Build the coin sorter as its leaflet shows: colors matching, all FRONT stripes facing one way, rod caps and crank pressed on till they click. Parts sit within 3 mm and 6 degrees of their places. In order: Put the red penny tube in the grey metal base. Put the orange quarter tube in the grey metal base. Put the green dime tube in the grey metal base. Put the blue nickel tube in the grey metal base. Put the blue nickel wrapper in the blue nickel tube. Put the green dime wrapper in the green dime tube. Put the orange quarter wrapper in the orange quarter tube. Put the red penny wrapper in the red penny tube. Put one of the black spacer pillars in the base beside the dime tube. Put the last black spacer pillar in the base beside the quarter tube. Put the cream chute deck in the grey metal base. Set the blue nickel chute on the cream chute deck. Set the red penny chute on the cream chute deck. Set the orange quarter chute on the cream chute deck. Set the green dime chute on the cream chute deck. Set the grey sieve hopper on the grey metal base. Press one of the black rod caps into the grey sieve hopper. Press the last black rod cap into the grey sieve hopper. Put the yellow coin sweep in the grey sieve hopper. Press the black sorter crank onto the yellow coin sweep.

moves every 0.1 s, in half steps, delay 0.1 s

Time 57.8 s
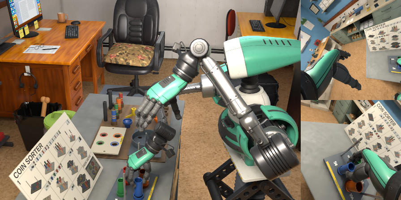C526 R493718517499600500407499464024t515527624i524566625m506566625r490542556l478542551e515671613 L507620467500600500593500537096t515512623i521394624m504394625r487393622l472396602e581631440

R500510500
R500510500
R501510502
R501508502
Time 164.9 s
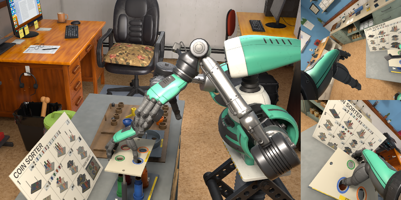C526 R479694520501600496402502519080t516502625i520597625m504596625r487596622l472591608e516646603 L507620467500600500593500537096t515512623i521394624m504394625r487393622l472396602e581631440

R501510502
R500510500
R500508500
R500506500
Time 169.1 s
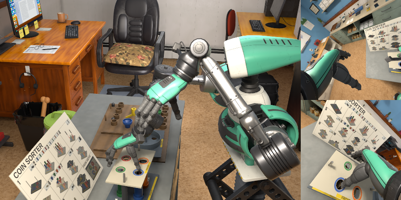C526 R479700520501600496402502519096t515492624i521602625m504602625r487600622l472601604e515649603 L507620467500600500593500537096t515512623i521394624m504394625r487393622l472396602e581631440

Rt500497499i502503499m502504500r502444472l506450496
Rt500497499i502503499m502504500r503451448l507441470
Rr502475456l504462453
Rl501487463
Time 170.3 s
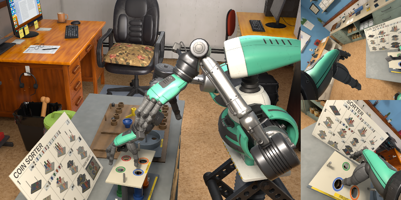C526 R479697522501600496402502519077t515503625i523593627m506596625r490540566l479539560e515648604 L507621467500600500593500537096t515512623i521394624m504394625r487393622l472396602e581631440

R495468589t500504500i501495499m500495500e500478582
R496486609m500495500e503494598
R495502618502502499500t500501500i500495500m500497500e509504606
R495506618t500504500i499500500m500498500e518504604
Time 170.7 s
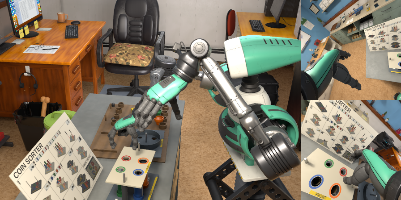C526 R478691544500600496402501520064t515508625i524587625m506586625r490540566l479539560e516644626 L507620467500600500593500537096t515512623i521394624m504394625r487393622l472396602e581631440

R494508616503502500500t500513499i499496500m500495499r500500498l500500498e527506605
R494508616t500499500i500498500m500499500r500501500l500499500e534510601
R494510616502502499500t500496500e541512598
R495512618r500500501l500500501e550514596
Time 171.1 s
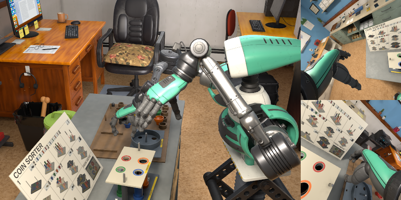C526 R477693568500600496402501521058t515511624i523584625m506584625r490540566l479539559e523646648 L507620467500600500593500537096t515512623i521394624m504394625r487393622l472396602e581631440

R495514618502502499500m500501500e558514592
R497514616
R496516615503502500500
R496516615
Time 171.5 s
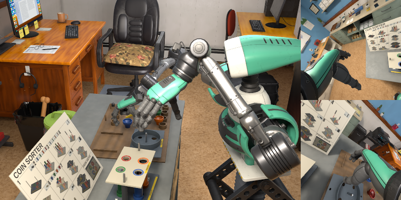C526 R476696590500600497403501522061t515509624i524585625m506585625r490540566l479539560e533649663 L507621467500600500593500537096t515512623i521394624m504394625r487393622l472396602e581631440

R496518615502502499500
R496520615
R496520615502502499500
R496522615503502500500
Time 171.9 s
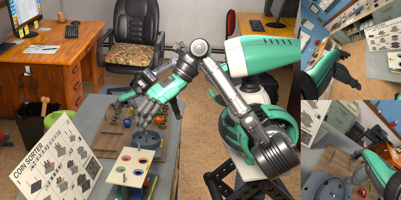C526 R474700617501600498403501524061t515509624i524585625m506585625r490540566l479539560e553655679 L507620467500600500593500537096t515512623i521394624m504394625r487393622l472396602e581631440

R495522613501502502500
R496526612501502502500
R498534611
R497546601500502500500
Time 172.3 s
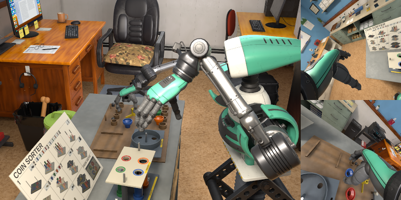C526 R473705637500600499403500524061t515509624i524585625m506585625r490540566l479539560e564657684 L507620467500600500593500537096t515512623i521394624m504394625r487393622l472396602e581631440

R499564568500504500500
R499572534503502500500
R499558511
R500534500
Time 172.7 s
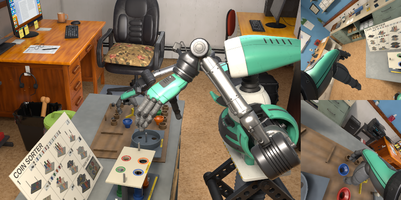C526 R473718650501600499403501526061t515509624i524585625m506585625r490540566l479539560e571659686 L508620467500600500593500537096t515512623i521394624m504394625r487393622l472396602e581631440

R502516499
R500506500
R500502500
hold
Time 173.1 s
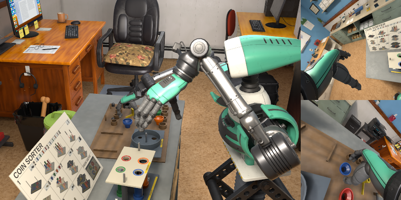C526 R472722650500600499403500526061t515509624i524585625m506585625r490540566l479539560e570660686 L508620467500600500593500537096t515512623i521394624m504394625r487393622l472396602e581631440

hold
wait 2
R500512500
R500526500
R500534500
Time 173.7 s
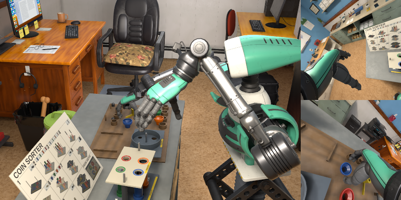C526 R472724649500600499403500526061t515509624i524585625m506585625r490540566l479539560e570660686 L508620467500600500593500537096t515512623i521394624m504394625r487393622l472396602e581631440

R499530498
R499518498
hold
hold
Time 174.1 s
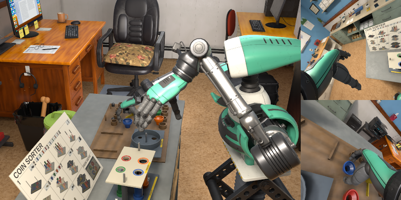C526 R472729649500600499403501526061t515509624i524585625m506585625r490540566l479539560e569660685 L507620467500600500593500537096t515512623i521394624m504394625r487393622l472396602e581631440

hold
Rt500505500i500495500m500495500
hold
Rt500505500i500495500m500495500
Rt500504500i500495500m500495500
